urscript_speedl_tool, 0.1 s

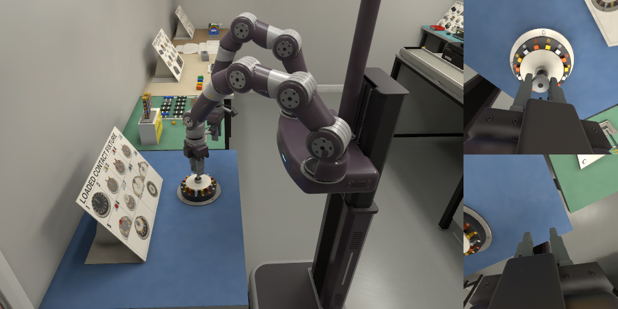R -67 756 1264, 1 100 0, 27 0 96, 33. L -131 764 1021, -1 100 -1, -63 0 78, 31. Base. Camera 877, 0 56 83, 100 0 0

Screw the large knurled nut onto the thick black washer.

speedl(in_tool([0.000, 0.000, 0.000, 0.00, 0.00, 0.00]), a=5) # right
rq_move(166) # right
speedl(in_tool([-0.002, 0.006, 0.003, 0.00, 0.00, 0.00]), a=5) # left
rq_move(253) # left
set_base([0.000, 0.000, 0.00])
